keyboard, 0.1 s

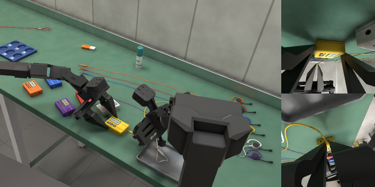R 36 610 590, -54 75 39, -58 1 -82, 5. L -44 637 658, 71 64 -29, 50 -18 85, 46. Camera 659, 5 62 78, 100 -8 0

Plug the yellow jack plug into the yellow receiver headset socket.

R> d1 f2 w1 x5 L> x10
